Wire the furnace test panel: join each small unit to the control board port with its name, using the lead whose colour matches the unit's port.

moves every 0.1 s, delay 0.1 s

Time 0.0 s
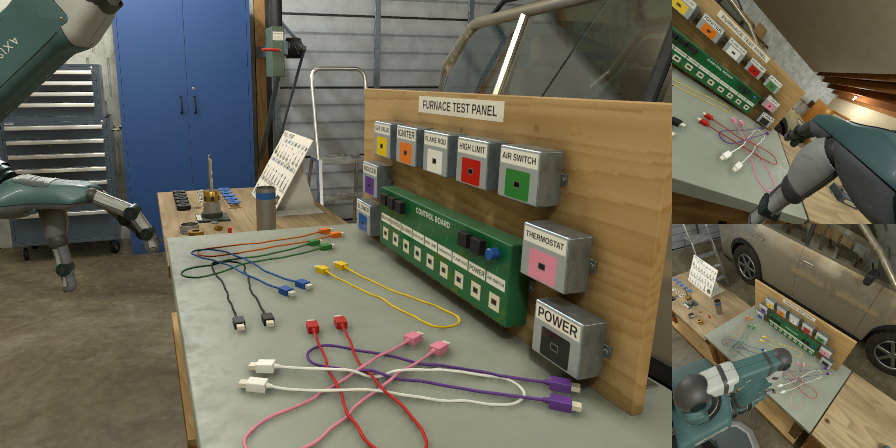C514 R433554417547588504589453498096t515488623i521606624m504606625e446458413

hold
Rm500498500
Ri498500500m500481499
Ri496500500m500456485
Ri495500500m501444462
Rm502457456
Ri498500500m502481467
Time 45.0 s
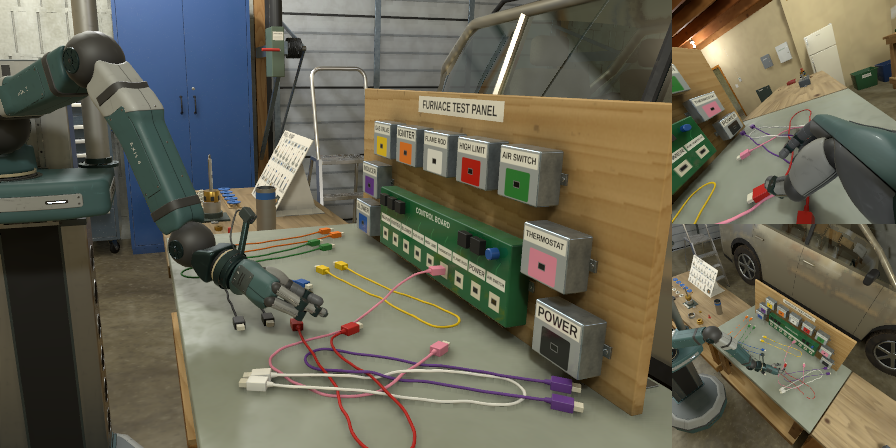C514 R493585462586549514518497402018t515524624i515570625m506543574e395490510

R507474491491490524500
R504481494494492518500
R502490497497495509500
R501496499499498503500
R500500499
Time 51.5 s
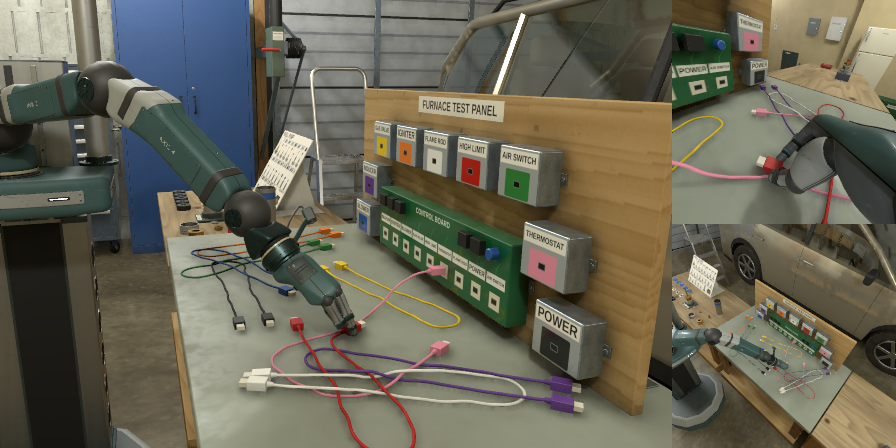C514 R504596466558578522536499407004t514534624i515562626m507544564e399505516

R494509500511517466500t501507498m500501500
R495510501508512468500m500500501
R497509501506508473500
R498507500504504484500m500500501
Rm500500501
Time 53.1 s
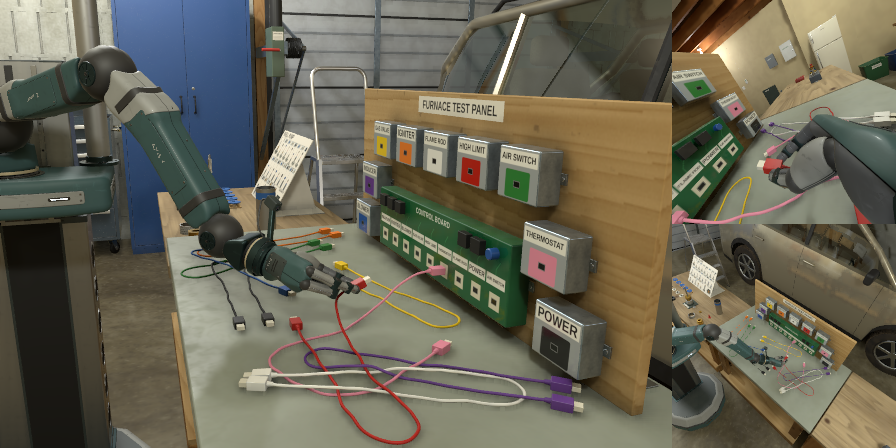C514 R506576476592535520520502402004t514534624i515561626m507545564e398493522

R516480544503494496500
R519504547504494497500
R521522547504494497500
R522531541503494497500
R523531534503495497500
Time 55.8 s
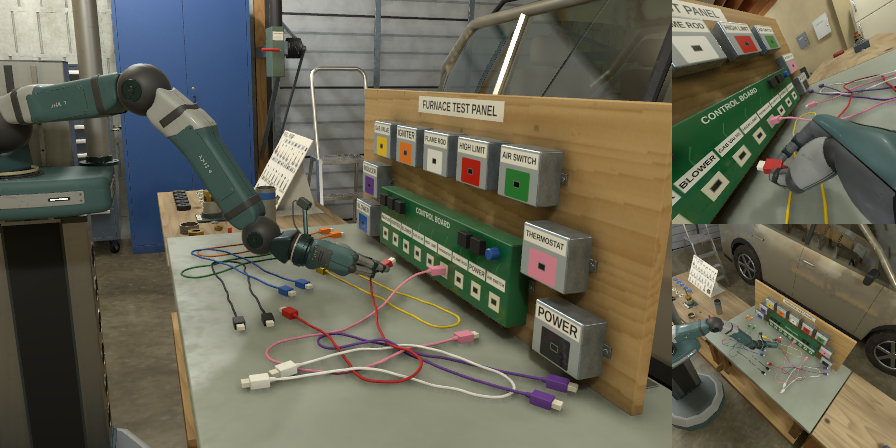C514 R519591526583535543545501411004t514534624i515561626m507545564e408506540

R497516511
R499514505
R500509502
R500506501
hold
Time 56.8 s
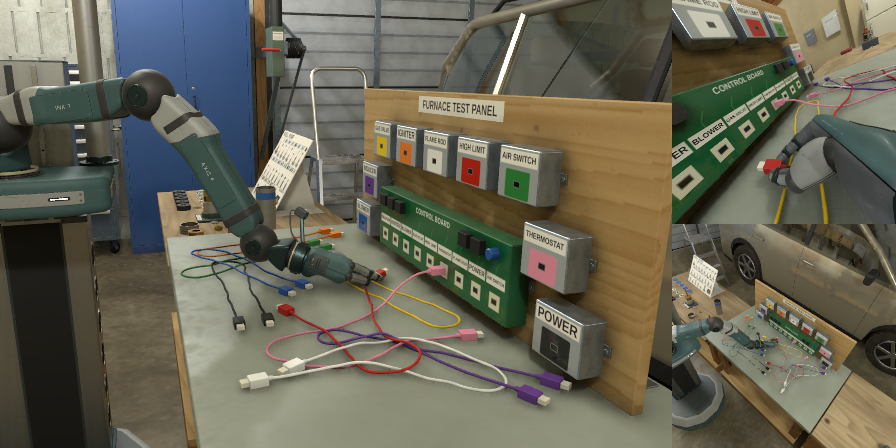C514 R518596529582538544547500412004t515534624i515561626m507545563e409509540

R507481470501504499500
R509480463501505499500
R512481464501505499500
R514486469501504499500
R516491481
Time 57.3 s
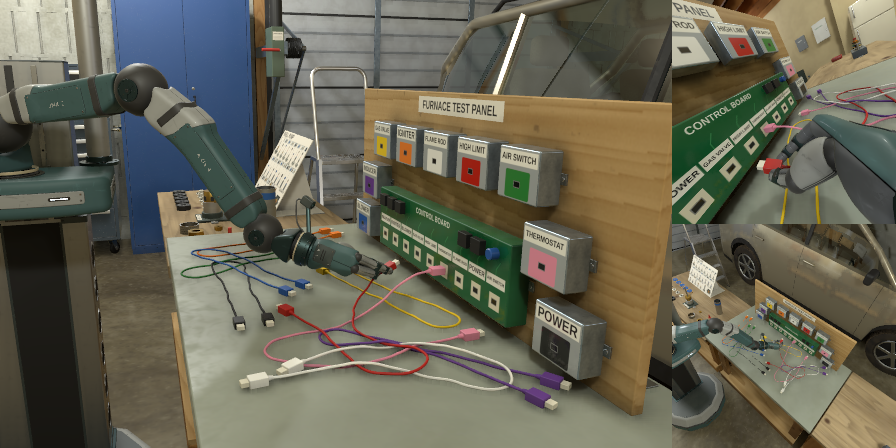C514 R524587513585536538540501408004t515534624i515561626m507545563e407508535

R516496491
R512499498
R508500500
R504500500
R502500500
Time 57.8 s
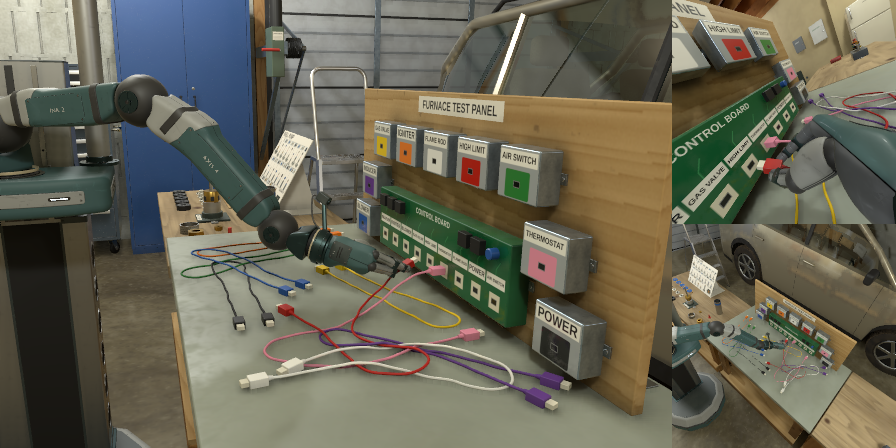C514 R530586510586535537539501408004t515534624i515561626m507545563e408513534

R501499500
hold
hold
R500500500
hold
hold
R500499500500500500500
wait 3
R503502500502500500500
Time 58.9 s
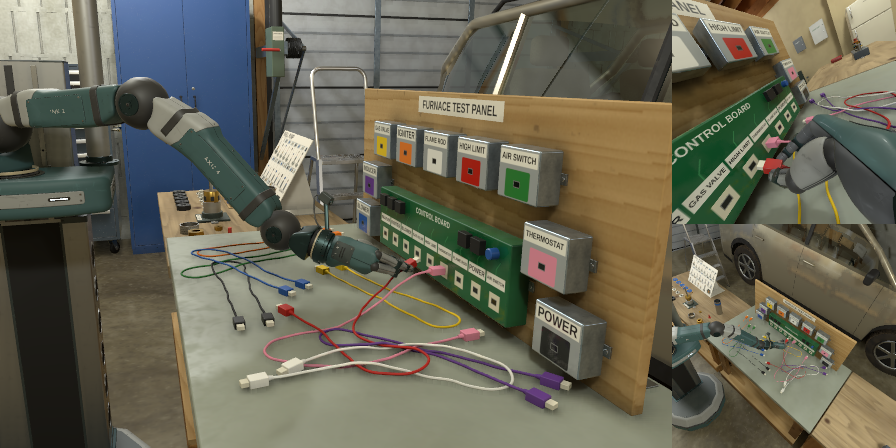C514 R531585510586535537539501408004t515534624i515561626m507545563e408513534

R507503501505501501500
R509505502507501501500
R509504501506501501500
R507502501
R505501501501500500500
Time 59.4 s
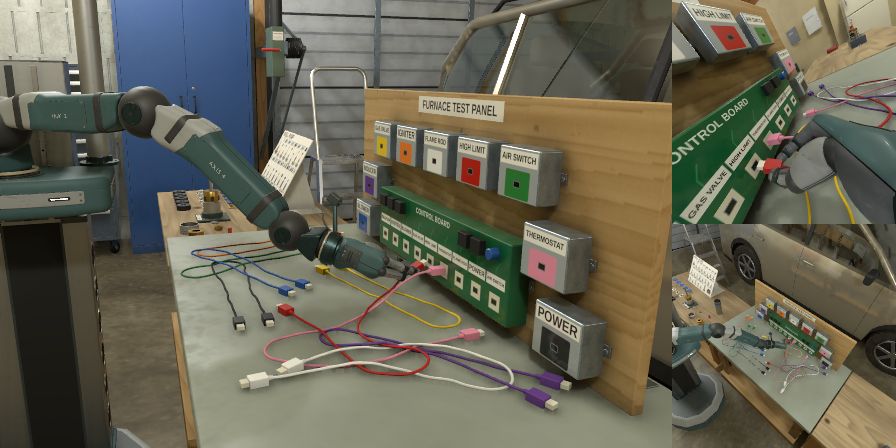C514 R535587510586533539538509408004t515534624i515561626m507545563e409518535

R504500501
R503500501
R503499501
R503500501
hold
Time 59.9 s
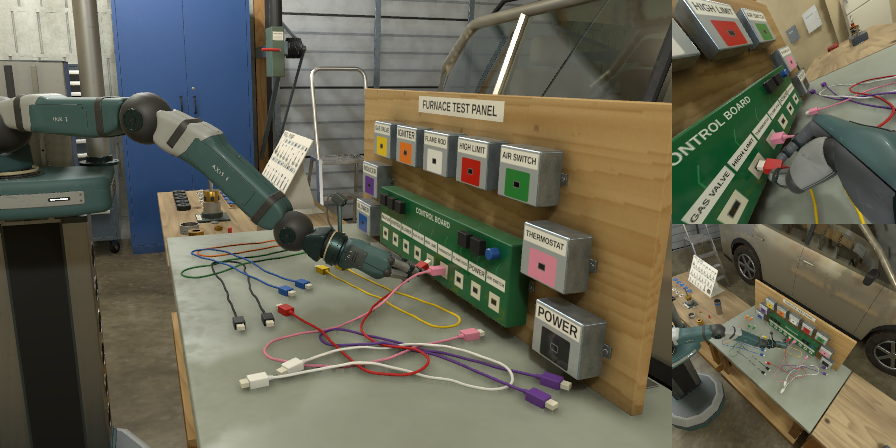C514 R537587511586533539538510408004t514534624i515561626m507545563e409521535

hold
hold
hold
hold
R501499500500500500500
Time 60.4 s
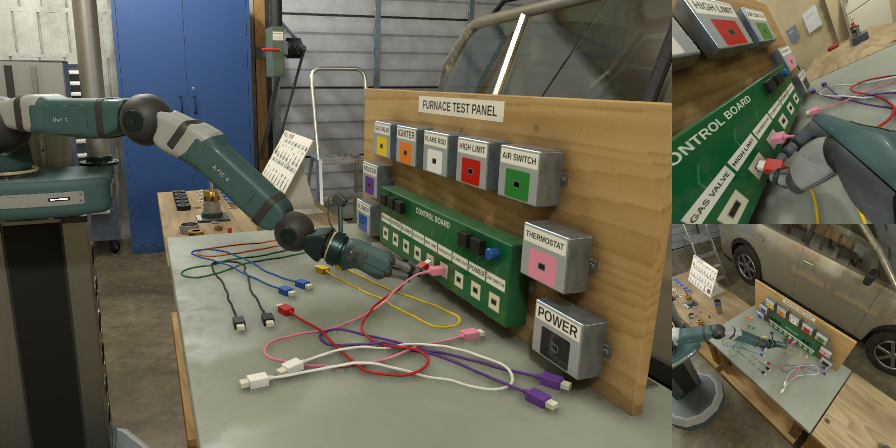C514 R537587511586533539538510408004t513534624i515561626m507545563e409521535

hold
hold
Rt505519493m500500499
hold
hold
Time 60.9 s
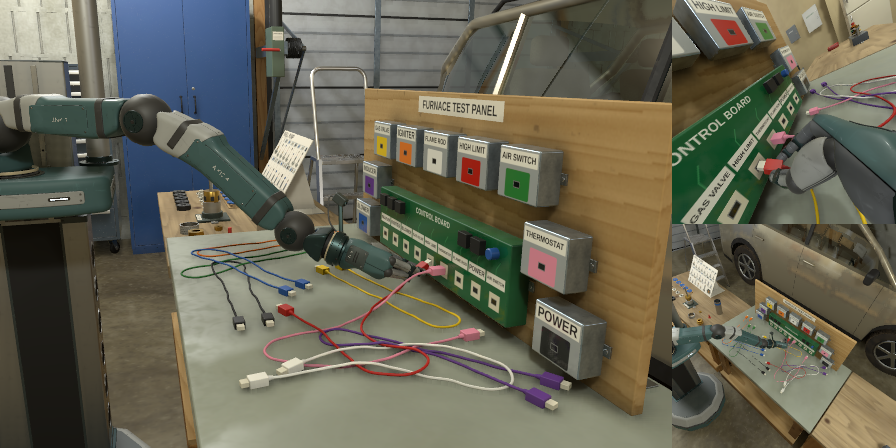C514 R537587511586533539538510408004t513534624i515561626m507545563e409521535

R501500501
R502499501
R502497501
R502495500
R501493501
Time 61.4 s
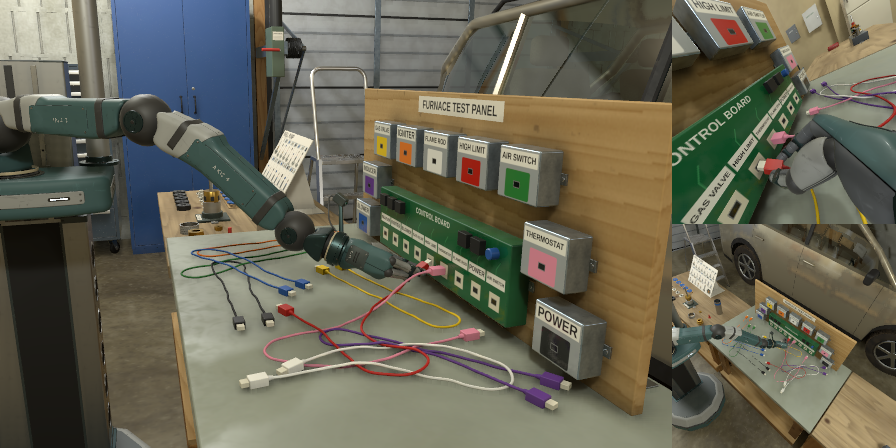C514 R537587511586533539538510408004t513534624i515561626m507545563e409521535

R501492501
R502492502
R502494502
R503495502
R503497503t507520494
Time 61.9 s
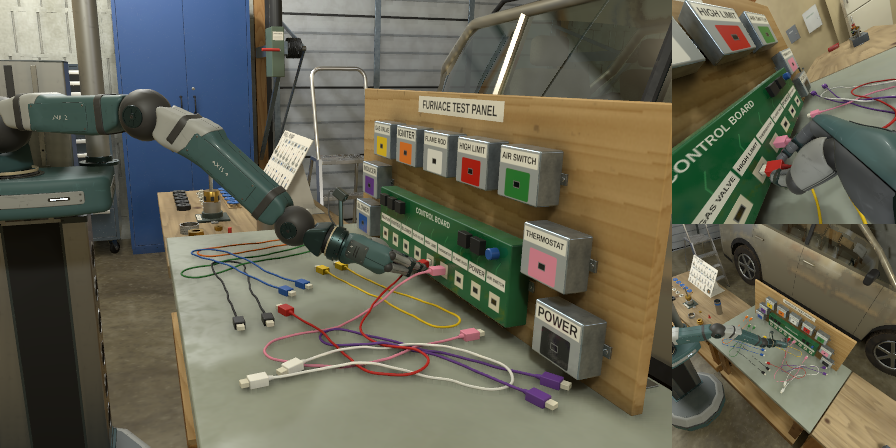C514 R537585511586533539538510408004t512534624i515561626m507545563e409519535

R503498504
R502498505
R501497506500499499500
R501497506
R502498507
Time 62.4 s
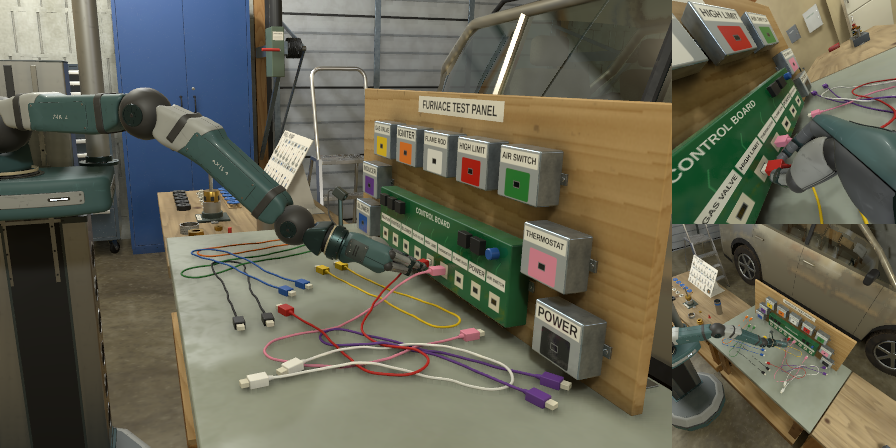C514 R537585512586533540539510408003t513535624i515562626m507545563e409518536

R503499507
R503499508
R504499508
hold
R504499507500499500500
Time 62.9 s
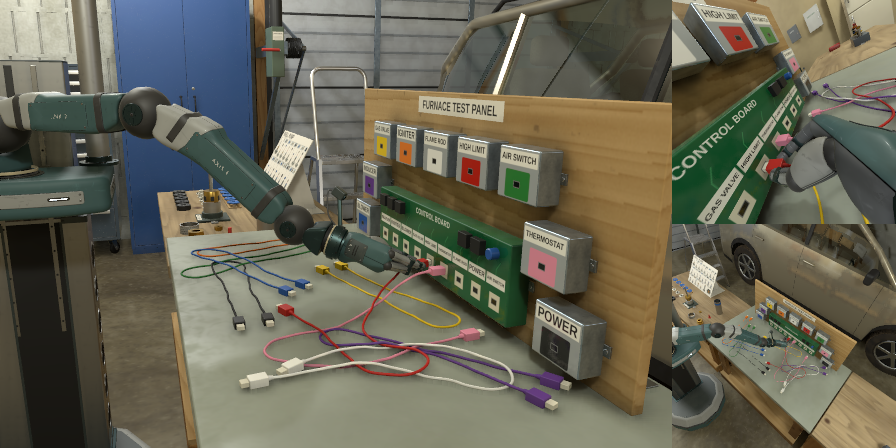C514 R537585512586533540539510408003t514536624i515563626m507545563e409518536

hold
hold
R503498510t507528488i506468486m500500501
R502497512t509539478i509458476
Ri509457475
R504499511t506540477
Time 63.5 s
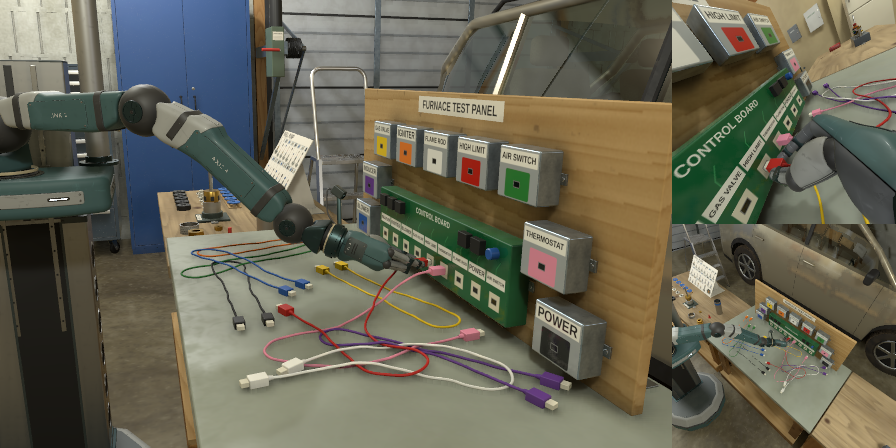C514 R536584513585533540539510408002t515537624i515563626m507545563e409517536

R505499511m500500499
R506499513500498499500
R507500514
R507500514
R508501514500498500500
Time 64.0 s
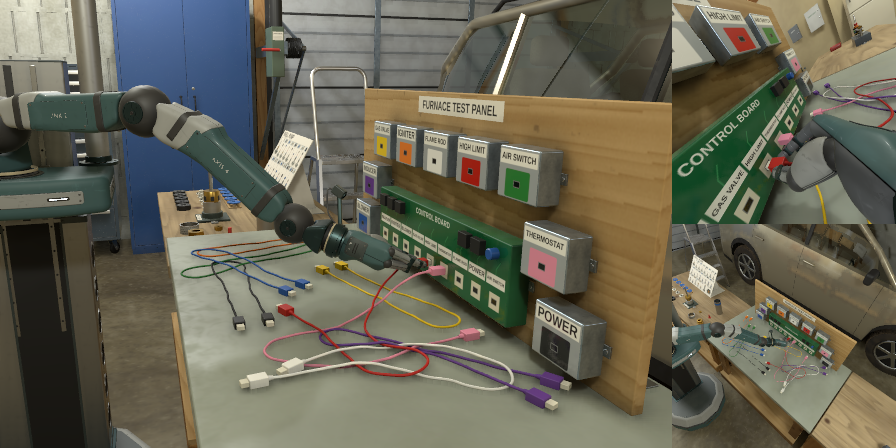C514 R537584513585533540539510409000t512540623i515566626m507545562e409517536

R509501515
R509501515t508534480i510451474
R508500514
R508501515500498500500
R508502516
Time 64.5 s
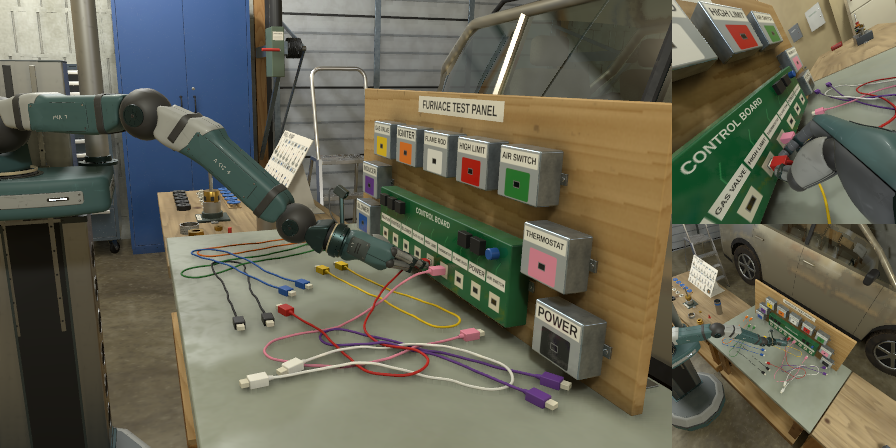C514 R538584514585533541540510409000t511543622i514569627m507545562e409519537

R509502514
R510501512
R510500511
R510499512
R509499514
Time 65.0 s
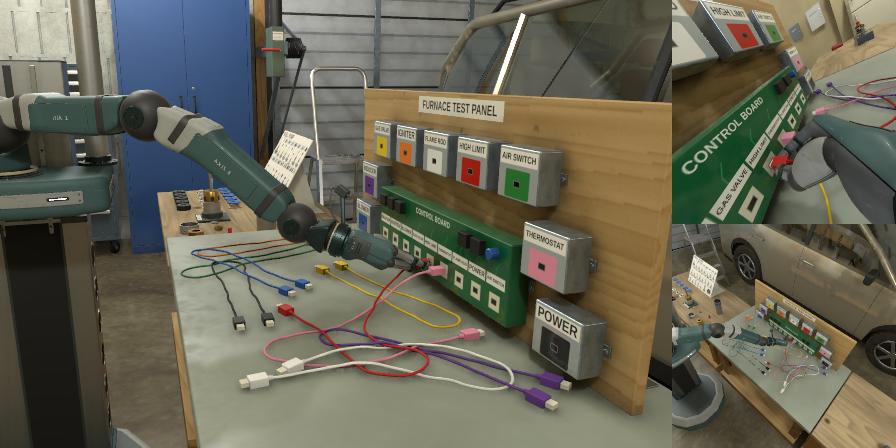C514 R538584514585533541540510409000t510544621i514569627m507545562e409519537

R509499515
R509501516
R509502515
R507502512
R505501508500499500500
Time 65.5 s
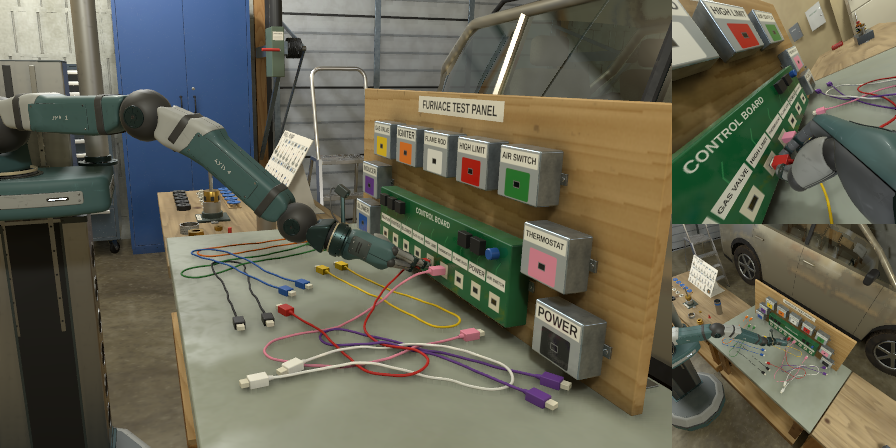C514 R538584515585533541540510409000t510544621i514570627m507545562e409519537

R503500506
R501499504500500500500
hold
hold
R502499505t509531482i509452476
R502500504t507521489i507459482m500499503
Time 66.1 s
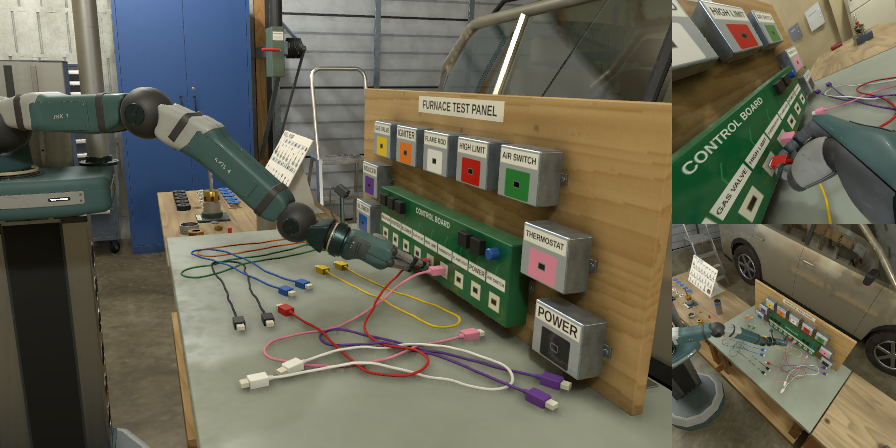C514 R538584514585533541540510409000t511544621i515569627m507545562e409518537

Rt505500499i503480494m500498507
Rt504484503i500497499m499500508
R502499506t504483503i500501499m499500509
Rt504485502
Rt501493500i500501499m500499503
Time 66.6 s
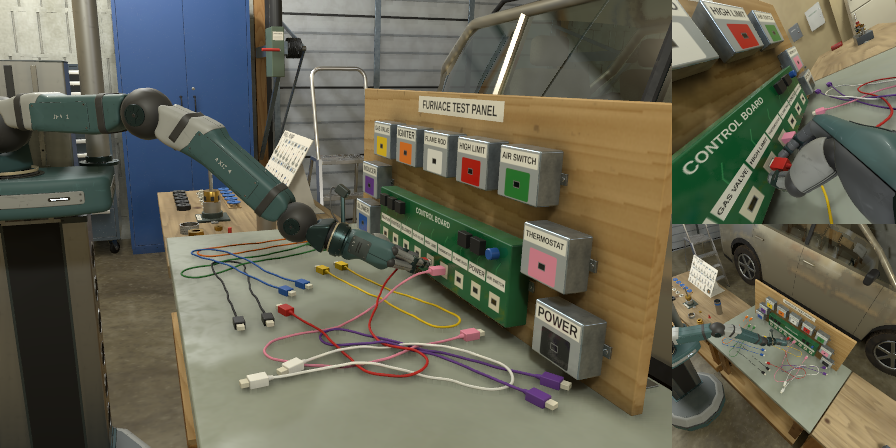C514 R538584515585533541540510409015t515526625i515569626m506544573e409518537

Rt500499500m500500501
R500500501499500499500m500500501
R499500498496499499500
R497501495493499499500i500497500
R497501494491498499500
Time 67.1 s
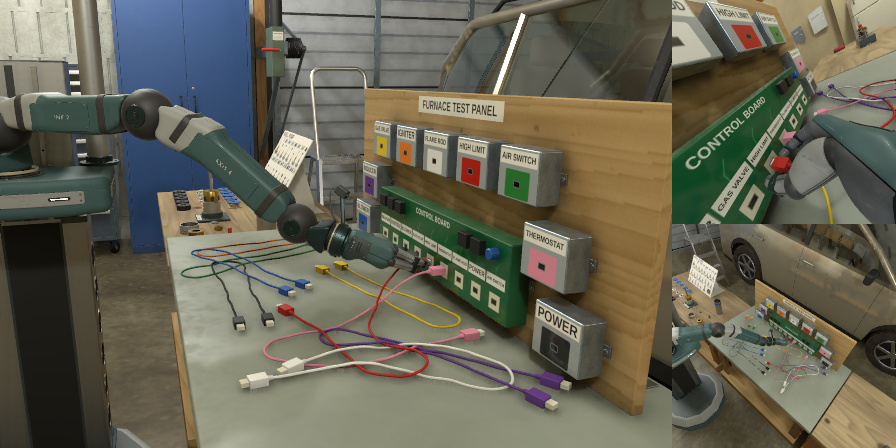C514 R538584515585534540541506409016t516525625i515569625m506543574e409519537

R497502494491498499500i500499500
hold
R499500499498500500500
hold
Rt500506500i500496501
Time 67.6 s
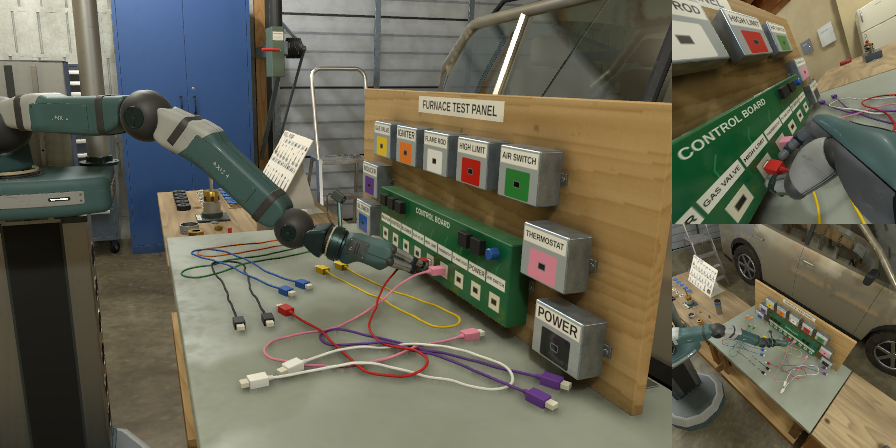C514 R537585512585537538543497410016t516525625i515568625m506543574e409519536

hold
R500500500i500495500
Rt499505500i500493500
Rt499505500i500493500
Rt500500499i501493500
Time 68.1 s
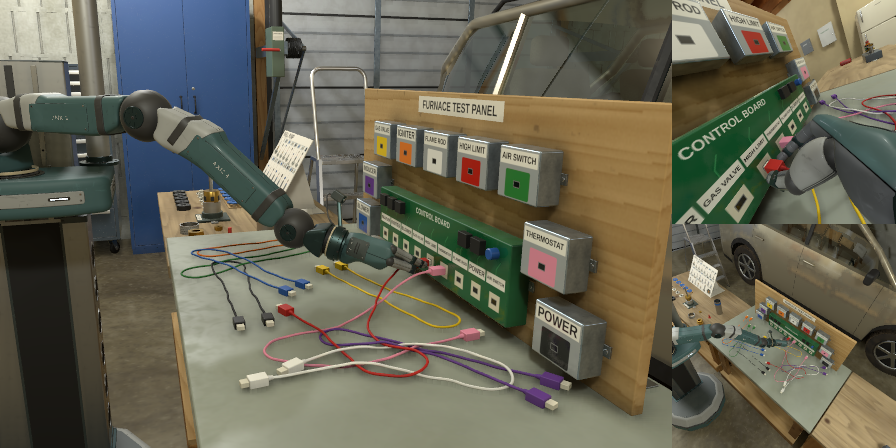C514 R537585512585537538542497410007t515531625i515562626m506544574e409519536

Rt501507497i501493497m500500499
Rt501514495i502487494m500500497
Rt502521493i503482492
Rm500500497
R499500501500500500500m500500497
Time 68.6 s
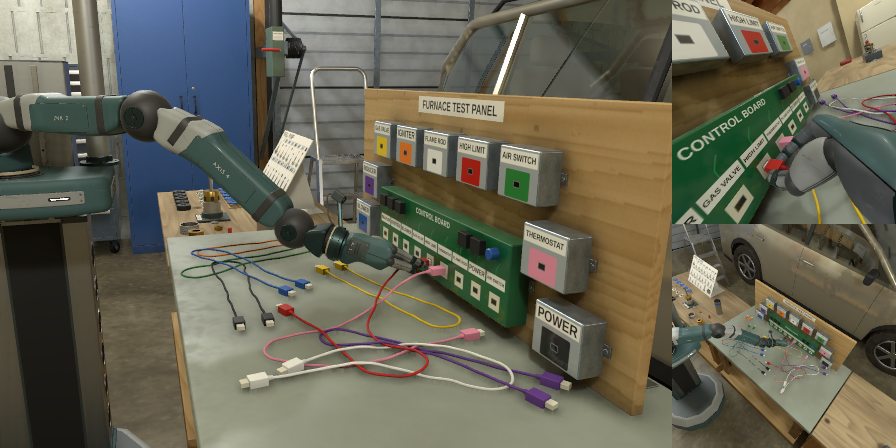C514 R537585512585537538542497410004t516532624i516560625m506544572e409519536

R500500503t501518494m500500497
R501499504m500500497
R501499505500499500500
R501500506m500500497
R501500506
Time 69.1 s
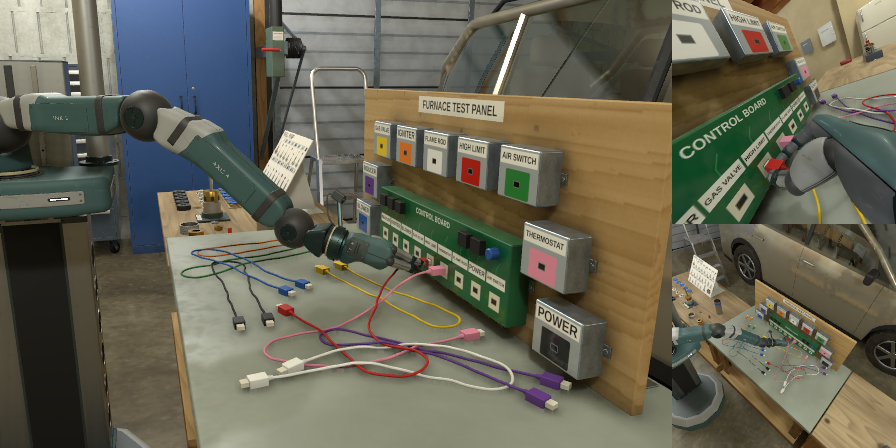C514 R537585513584537539543497410005t516533624i515561625m506544568e409519536

R502500507
Rm500500497
hold
hold
R502500507500499500500t503527489i506470486m500501499
